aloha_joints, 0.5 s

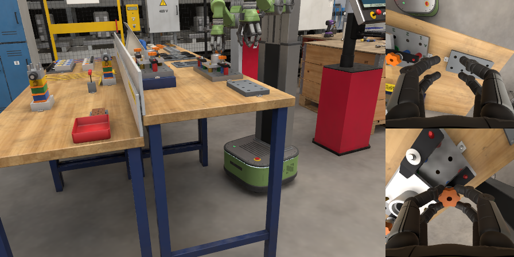R joints -36 -20 65 70 114 154 -64, 390 24 991, 0 0 -100, -83 -56 0, 16, tips 19 -16 145, 18 16 145, -18 16 145, -18 -17 145. L joints 26 -11 87 38 64 -152 -52, 471 389 1069, 0 0 -100, 0 100 0, 36, tips 19 26 146, 18 -26 146, -18 -27 147, -18 27 147. Torso joints 812. Base. Camera 1422 1514 1225, -46 -81 -37, -86 50 -4
[0.457, -0.190, 1.524, 0.661, 1.113, -2.654, -0.915, 0.29, 0.019, 0.026, 0.146, 0.018, -0.026, 0.146, -0.018, -0.027, 0.147, -0.018, 0.027, 0.147, -0.622, -0.345, 1.127, 1.228, 1.997, 2.691, -1.112, 0.13, 0.019, -0.016, 0.145, 0.018, 0.016, 0.145, -0.018, 0.016, 0.145, -0.018, -0.017, 0.145, 0.812, 0.000, 0.000, 0.000]

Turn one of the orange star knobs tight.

[0.456, -0.194, 1.527, 0.663, 1.113, -2.654, -0.914, 0.29, 0.019, 0.026, 0.146, 0.018, -0.026, 0.147, -0.018, -0.026, 0.147, -0.018, 0.027, 0.147, -0.620, -0.282, 0.997, 1.343, 1.860, 2.842, -0.533, 0.01, 0.018, 0.010, 0.131, 0.018, -0.021, 0.122, -0.018, -0.022, 0.122, -0.018, 0.023, 0.120, 0.812, 0.000, 0.000, 0.000]
